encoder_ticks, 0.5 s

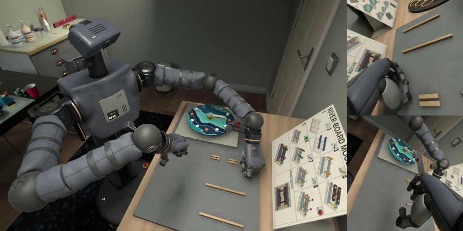R joints 95 31 -78 96 114 -72 -30, 485 -9 183, 0 0 -100, -10 100 0, 28, tips 16 18 106, 16 77 107, 6 44 74, -10 40 66, -21 39 59. L joints 78 43 -81 69 101 -55 -25, 666 227 11, -7 -7 -99, -71 70 0, 2, tips 18 -34 106, 19 -58 107, 7 -45 63, -10 -41 57, -22 -42 51. Torso joints 634. Base. Camera 816 -305 742, -56 53 -64, 72 69 -5
3128,2402,1162,3143,3342,1234,1705,28,16,18,106,16,77,107,6,44,74,-10,40,66,-21,39,59,2934,2543,1127,2832,3202,1426,1768,2,18,-34,106,19,-58,107,7,-45,63,-10,-41,57,-22,-42,51,634,0,0,2048

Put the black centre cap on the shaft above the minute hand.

3129,2402,1162,3144,3342,1234,1706,27,16,17,106,16,77,108,6,44,74,-10,40,66,-21,39,60,2958,2654,1145,2985,3191,1392,1832,0,18,-35,105,19,-55,106,7,-45,66,-10,-42,58,-21,-42,52,634,0,0,2048
